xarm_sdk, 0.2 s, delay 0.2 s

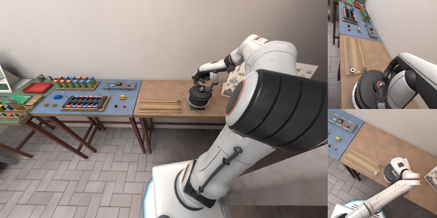R 520 -170 989, -2 4 -100, 80 60 1, 16, tips 25 40 155, 24 93 156, 9 61 104, -14 59 91, -30 54 81. Base. Head -9 49. Camera 18 144 1416, 65 -10 -75, -15 -99 0
arm.set_servo_cartesian([520.2, -170.0, 989.0, 179.4, -2.7, 126.8])
arm.set_gripper_position(101)
arm.move_thumb(24.5, 39.7, 154.6)
arm.move_index(24.5, 93.1, 156.4)
arm.move_middle(9.2, 61.4, 104.3)
arm.move_ring(-13.9, 58.5, 90.8)
arm.move_little(-29.8, 53.9, 81.2)
base.move(0.0, 0.0, 0.0)
head.move(-8.7, 48.8)

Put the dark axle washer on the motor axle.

arm.set_servo_cartesian([520.5, -170.1, 991.0, 179.4, -2.7, 126.8])
arm.move_thumb(24.6, 39.8, 154.6)
arm.move_index(24.5, 93.6, 156.8)
arm.move_middle(9.2, 61.5, 104.9)
arm.move_ring(-13.9, 57.6, 93.2)
arm.move_little(-29.9, 55.0, 84.3)
base.move(0.1, 0.0, 0.0)
